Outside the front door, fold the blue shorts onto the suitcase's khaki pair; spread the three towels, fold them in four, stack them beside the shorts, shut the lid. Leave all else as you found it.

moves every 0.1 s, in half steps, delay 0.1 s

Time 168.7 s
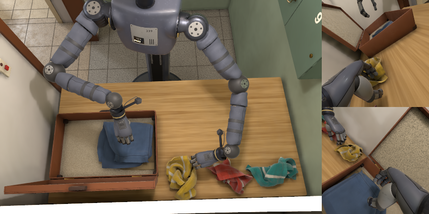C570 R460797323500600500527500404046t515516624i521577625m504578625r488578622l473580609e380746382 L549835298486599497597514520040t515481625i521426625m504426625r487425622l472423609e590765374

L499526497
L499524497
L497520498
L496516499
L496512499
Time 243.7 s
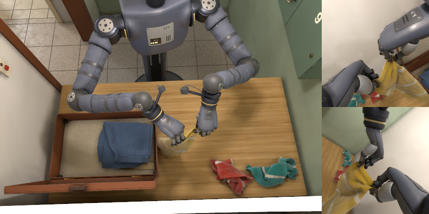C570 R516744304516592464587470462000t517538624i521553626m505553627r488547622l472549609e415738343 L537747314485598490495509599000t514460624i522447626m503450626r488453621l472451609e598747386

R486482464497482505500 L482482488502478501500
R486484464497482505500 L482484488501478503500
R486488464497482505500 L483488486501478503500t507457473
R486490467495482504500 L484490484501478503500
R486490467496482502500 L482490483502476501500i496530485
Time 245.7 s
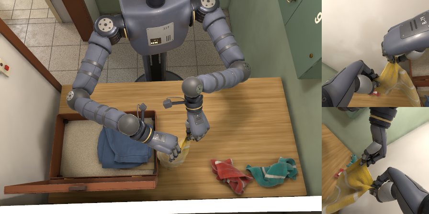C570 R511738290523591465596473493000t518539624i521554627m505553627r488547622l472549609e416734342 L528741306485598485458508590000t515458624i522445627m503450627r488453621l472451609e584736375

hold
hold
hold
hold
hold
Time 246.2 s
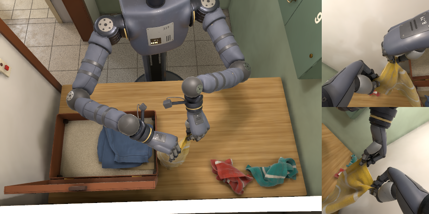C570 R511738290523591465596473493000t518539624i521554627m505553627r488547622l472549609e416734342 L528741306485598485458508590000t515458624i522445627m503450627r488453621l472451609e584736375

hold
hold
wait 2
R497506498497500501500
R497508498494500498500
R497512498491502496500
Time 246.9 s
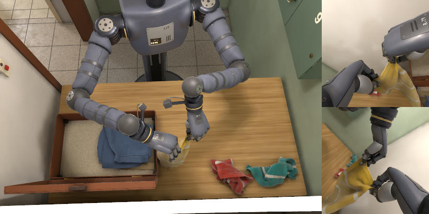C570 R511738290523590464596473494000t518539624i521554627m505553627r488547622l472549609e416734343 L529741306485598485458508590000t515458624i522445627m503450627r488453621l472451609e584736375

R495514497487502494500
R495516497486500493500e478516512
R496514495486500493500
R496514495490500493500
R496510495493500496500
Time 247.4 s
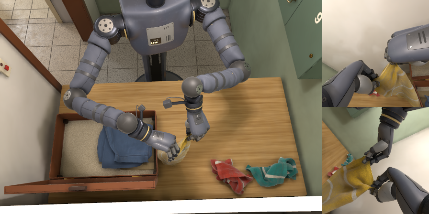C570 R511741290529584454594466498000t518539624i521554627m505553627r488547622l472549609e411738345 L528741306485598485458508590000t515458624i522445627m503450627r488453621l472451609e584736375

R496508495
R496506495497502501500
hold
hold
R498502496
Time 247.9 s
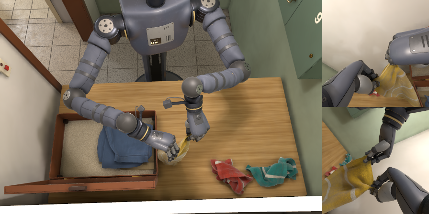C570 R511741289531582452594465499000t518539624i521554627m505553627r488547622l472549609e409740346 L528741306485598485458508590000t515458624i522445627m503450627r488453621l472451609e584736375

R498494496e500492500 L503494502e504490501
R496480495e500478500 L503478502e504476501
R496466495e500464500 L502462504e502464501
R498454496e500454500 L501452506e500454500
R498448496e501450498 L501446506e500450500
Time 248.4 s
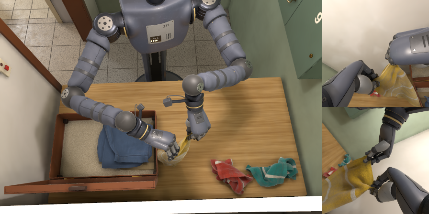C570 R511735289531582452594465499000t518539624i521554627m505553627r488547622l472549609e409736346 L529735306485598485458508590000t515458624i522445627m503450627r488453621l472451609e584731375

R498452496e501454498 L502450504e500452500
R497462493e500460500 L502458501e502458501
R497466493e499460502 L502462501e502460501
R496464495e499458502 L501460503e502458501
R496460495e499456502 L502456504e502456501
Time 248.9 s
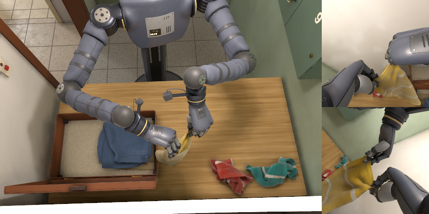C570 R511722289531582452593465499000t518539624i521554627m505553627r488547622l472549609e410723346 L529722306485598485458507590000t515458624i522445627m503450627r488453621l472451609e584719375

R498464496e499458502 L502460504e503458502
R498476496e498466503 L502474504e505468503
hold
hold
L502502501
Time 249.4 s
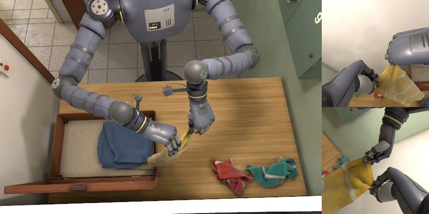C570 R511715290531582452594465499000t518539624i521554627m505553627r488547622l472549609e409713346 L528715306485598485458508590000t515458624i522445627m503450627r488453621l472451609e584709375

hold
hold
hold
R498500496e516524498
Re529550500
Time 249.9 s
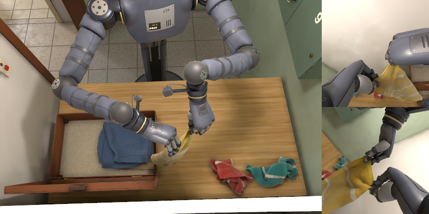C570 R511715290531582452594465499000t518539624i521554627m505553627r488547622l472549609e409714346 L528715306485598485458508590000t515458624i522445627m503450627r488453621l472451609e584709375

Re539564502
Re547564505
Re553562507
Re559558509
Re565556510
